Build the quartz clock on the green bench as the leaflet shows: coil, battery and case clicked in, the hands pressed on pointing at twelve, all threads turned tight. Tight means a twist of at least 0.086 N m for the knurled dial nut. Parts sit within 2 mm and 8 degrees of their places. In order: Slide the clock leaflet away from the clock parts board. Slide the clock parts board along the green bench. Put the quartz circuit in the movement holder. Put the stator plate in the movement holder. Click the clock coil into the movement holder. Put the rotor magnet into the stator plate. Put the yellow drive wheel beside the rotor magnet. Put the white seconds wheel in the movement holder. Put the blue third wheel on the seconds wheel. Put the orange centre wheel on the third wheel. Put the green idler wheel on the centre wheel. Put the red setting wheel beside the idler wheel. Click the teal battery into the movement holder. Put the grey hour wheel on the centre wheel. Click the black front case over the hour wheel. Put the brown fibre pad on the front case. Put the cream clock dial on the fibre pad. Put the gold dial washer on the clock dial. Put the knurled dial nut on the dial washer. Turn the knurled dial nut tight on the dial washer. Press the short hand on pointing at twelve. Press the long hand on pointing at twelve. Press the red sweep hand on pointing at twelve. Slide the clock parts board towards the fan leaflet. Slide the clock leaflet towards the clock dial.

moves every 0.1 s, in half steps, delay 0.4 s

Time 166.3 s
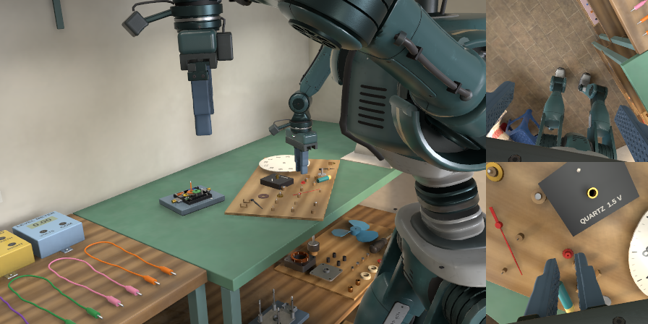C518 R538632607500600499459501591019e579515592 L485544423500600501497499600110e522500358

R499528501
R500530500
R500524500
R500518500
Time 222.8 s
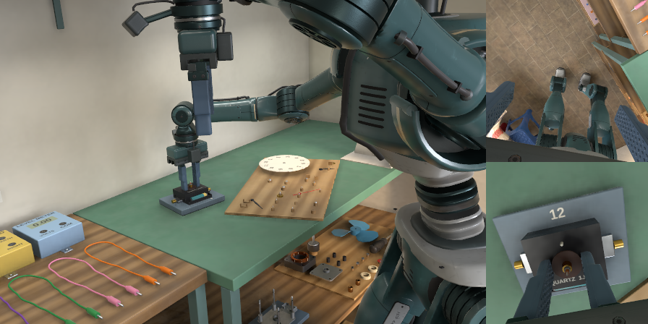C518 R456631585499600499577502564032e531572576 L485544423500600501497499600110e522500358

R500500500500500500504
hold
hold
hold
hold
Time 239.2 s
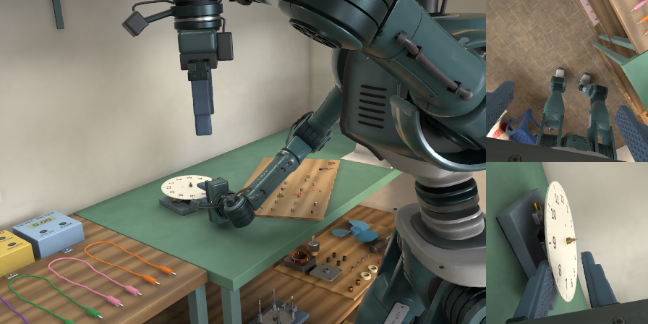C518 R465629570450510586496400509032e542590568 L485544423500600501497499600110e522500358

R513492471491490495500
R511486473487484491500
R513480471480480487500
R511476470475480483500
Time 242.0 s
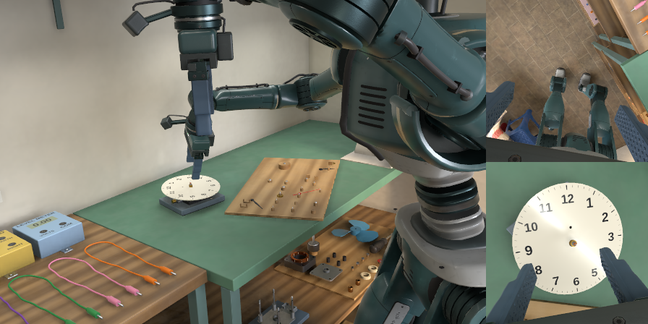C518 R458615580481595524476472593070e543567585 L485544423500600501497499600110e522500358

R501522501494502495500
hold
R501504501
R500500500500502500500
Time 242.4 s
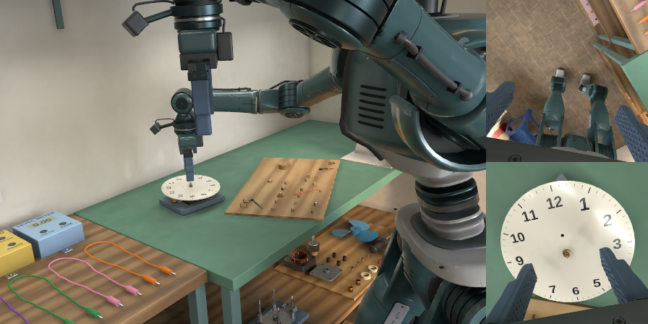C518 R455622585498600502483498598070e532569579 L485544423500600501497499600110e522500358

R500500500
hold
R500504500
R500512500
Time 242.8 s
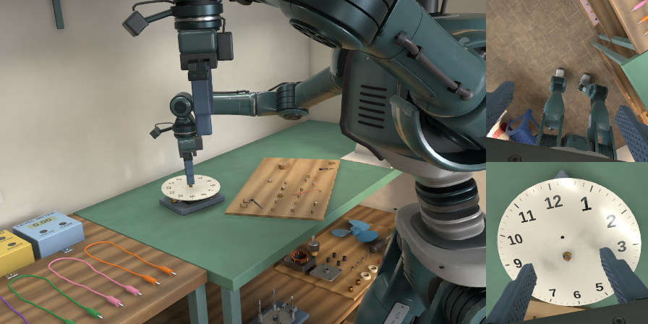C518 R456625585500600499483501599070e530570577 L485544423500600501497499600110e522500358

R501518501
R501518501
R500516500
R500512500
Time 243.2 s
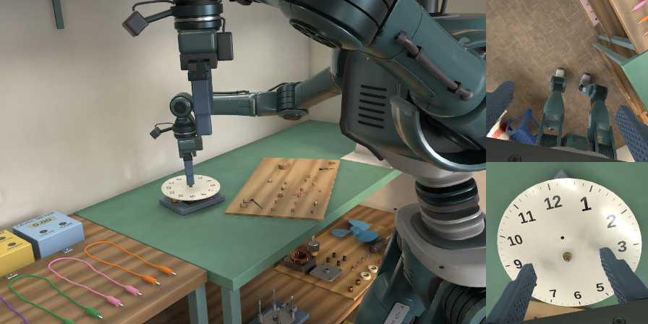C518 R456625585500600499484501599070e530570577 L485544423500600501497499600110e522500358

R500508500
R500506500
R500506500
hold
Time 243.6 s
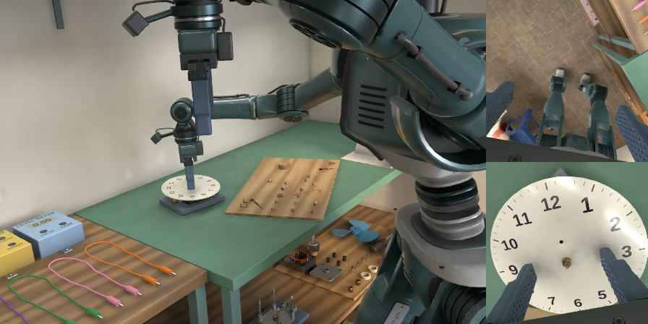C518 R456629585500600499484501599070e530571577 L485544423500600501497499600110e522500358

R500504500500508500500
R500506500500532500500
R500504500500552500500
R501504499499560499500
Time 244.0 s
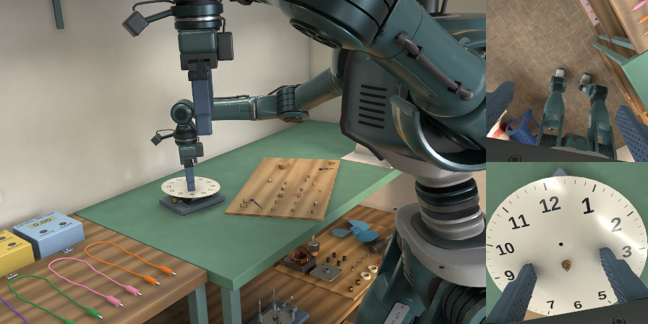C518 R456630585500600499484501599070e530572576 L485544423500600501497499600110e522500358

R500504500499562499500
R500504500499562499500
R501504499500562500500
R501504499500562500500
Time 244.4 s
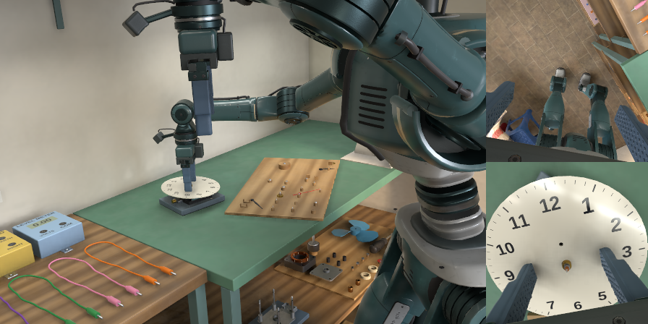C518 R456630585499600499505501600070e530572576 L486544423500600501497499600110e522500358

R500504500499554499500
R500504500499534499500
R500504500500518500500
R500504500500510500500
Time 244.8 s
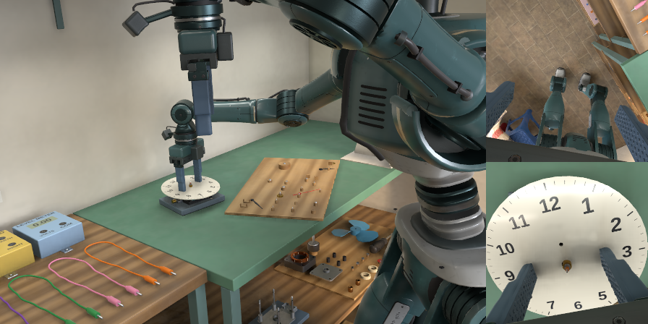C518 R456630585499600499554501584070e530574575 L485544423500600501497499600110e522500358

R499502499499510499500
R500502497499510499500
R500502497500510500500
R500504500500510500500
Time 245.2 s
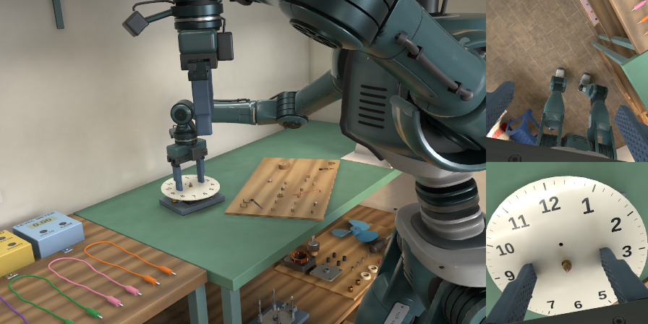C518 R456630585500600499572501570070e530575574 L485544423500600501497499600110e522500358

R500502500500510500500
R500500500500510500500
R500500500500512500500
R500500500500512500500
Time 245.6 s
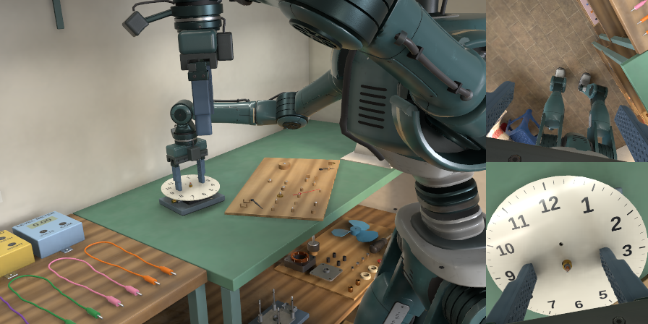C518 R456630585500600499577501564070e530575574 L485544423500600501497499600110e522500358

R500500500500508500500
hold
R500498500
R500492500
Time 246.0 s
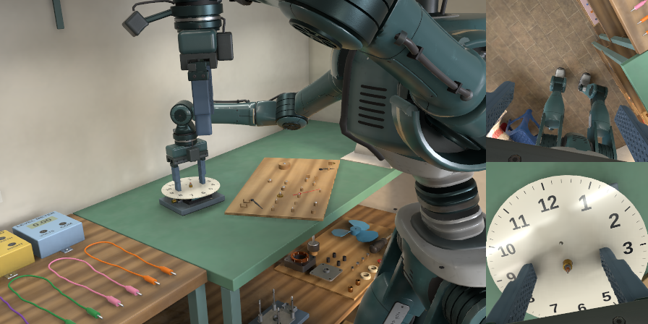C518 R456630585500600499582501557070e530576573 L485544423500600501497499600110e522500358

R500486500
R500482500
R500480500
R500480500
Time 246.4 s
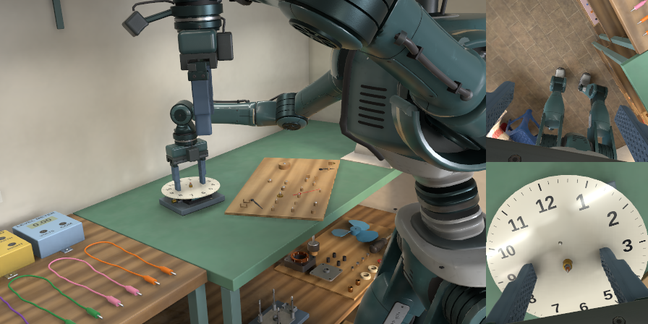C518 R456630585500600499583501556070e530576573 L485544423500600501497499600110e522500358

R500484500
hold
hold
hold
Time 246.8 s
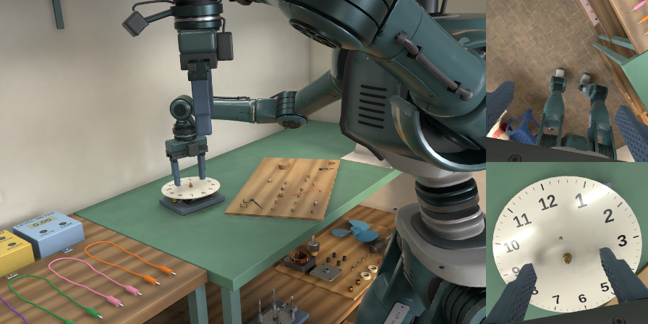C518 R456626585500600499583501556070e530575574 L485544423500600501497499600110e522500358

R512494508500498500460e512492514
R525488517500498500460
R542490528500496500460
R558496534500494500460
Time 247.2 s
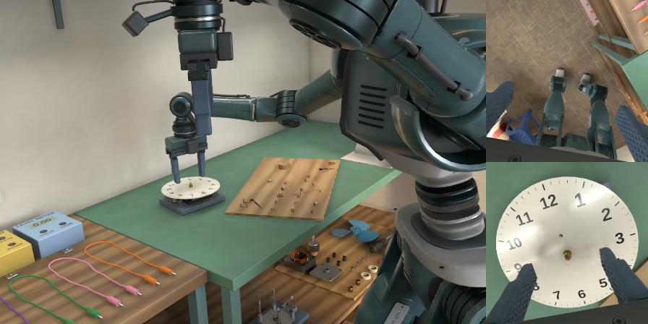C518 R456624585500600499583501556070e530574575 L485544423500600501497499600110e522500358

R574498546500492500460
R585500553497490500463
R586500554497490500500
R583500551500490500500e577440540
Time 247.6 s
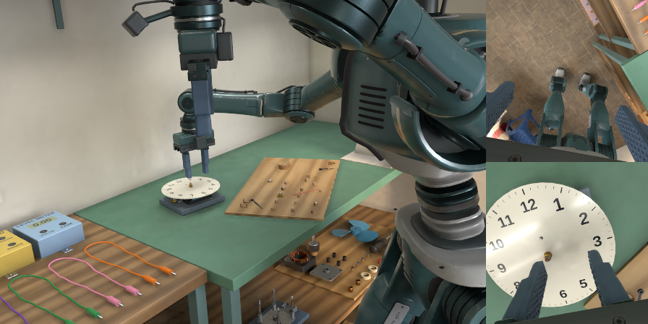C518 R463623589500600499582501558042e535573579 L485544423500600501497499600110e522500358

R576498547501492499500e565428535
R566498541499492499500e553448522
R558500534499492499500e548490506
R561502537500494500500e552518496
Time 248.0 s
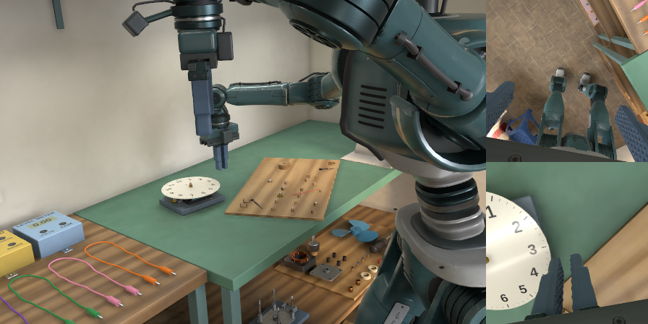C518 R481623601499600498577502563006e553566588 L485544423500600501497499600110e522500358

R577504546500492500500e563530490
R595502559501490499500
R605500566501490499500
R605500566501490499500
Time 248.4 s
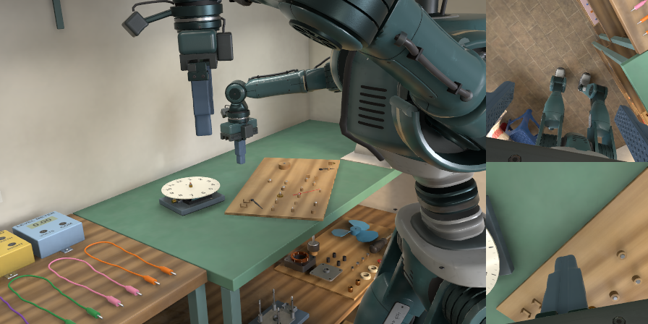C518 R494622609499600498573502568000e566557593 L485544423500600501497499600110e522500358

R605500566501488499500
R603500565501488499500
R603502565500490497500
R603502565500490497500
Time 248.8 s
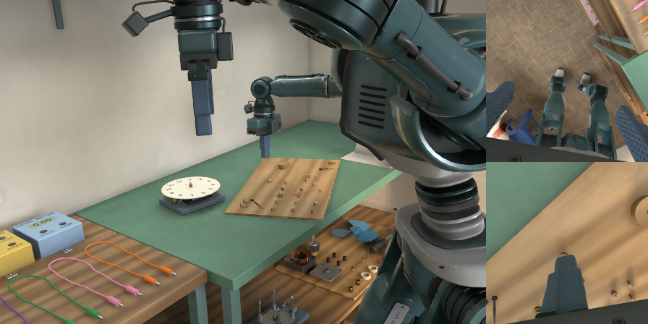C518 R515622623499600499568502573000e581564590 L485544423500600501497499600110e522500358

R602502563500488500500
R601502562500488500500e517500494
R592512557501490499500e506502497
R577526549501492499500
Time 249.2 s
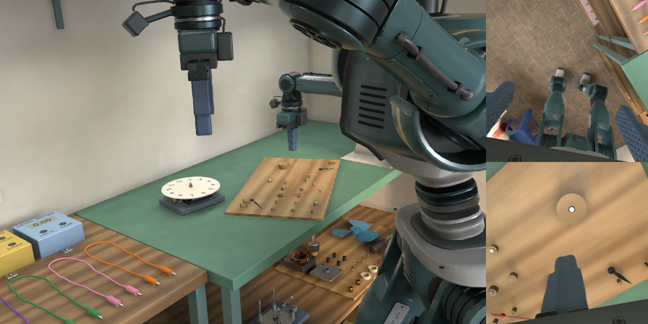C518 R538622637500600499562501578000e592566586 L485544423500600501497499600110e522500358

R553540534501492499500
R528550520500494500500
R510544509500496500500
R503532503
